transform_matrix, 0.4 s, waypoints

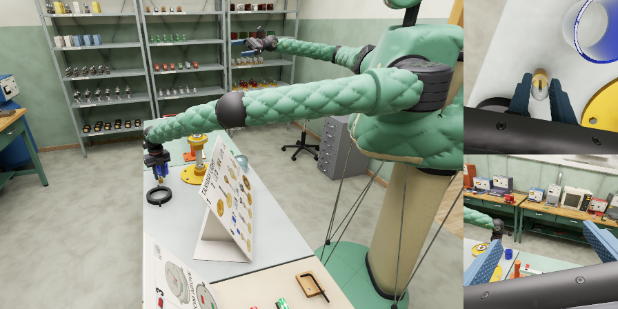R 721 -414 1330, 81 58 -7, 56 -74 37, 110. L 1019 108 816, 0 0 -100, -72 -70 0, 25. Base. Camera 478 1086 1474, 17 -87 -46, -98 -18 -2
right matrix: -0.165 0.564 0.809 0.721 0.342 -0.737 0.583 -0.414 0.925 0.372 -0.071 1.330; gripper: 0.110
left matrix: 0.699 -0.715 0.003 1.019 -0.715 -0.699 0.000 0.108 0.002 -0.002 -1.000 0.816; gripper: 0.025
base: 0.000 0.000 0.000

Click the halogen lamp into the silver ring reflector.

right matrix: -0.164 0.564 0.810 0.721 0.341 -0.737 0.583 -0.414 0.925 0.372 -0.072 1.330
left matrix: 0.699 -0.715 0.003 1.019 -0.715 -0.699 0.000 0.108 0.002 -0.002 -1.000 0.824; gripper: 0.013
